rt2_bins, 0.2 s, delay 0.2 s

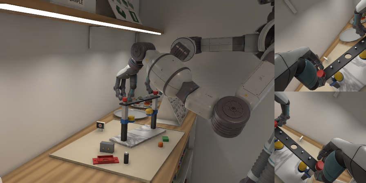R 618 77 1058, -1 0 -100, 99 -17 -1, 39, tips 21 29 153, 34 87 155, 9 88 154. L 707 322 1061, 0 2 -100, -89 45 1, 24, tips 22 -36 153, 34 -81 154, 9 -81 154. Base. Camera 304 1468 1327, 28 -94 -19, -95 -30 5

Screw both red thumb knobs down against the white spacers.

0 128 128 128 128 128 128 172 128 128 128 128 128 128 128 128 128 128 128 127 128 129 82 239 128 128 128 128 128 128 128 128 128 128 128 128
